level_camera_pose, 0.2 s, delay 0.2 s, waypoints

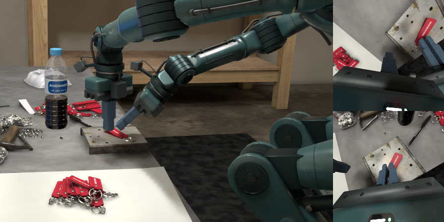R -93 428 1304, -68 74 4, 6 0 100, 6. L -117 399 1201, 1 100 0, 68 0 73, 0. Camera 484, 2 28 96, 100 -5 0
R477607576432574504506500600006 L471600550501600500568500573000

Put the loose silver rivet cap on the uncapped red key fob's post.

R477610576432574504506500600000 L471600550501600500568500574001
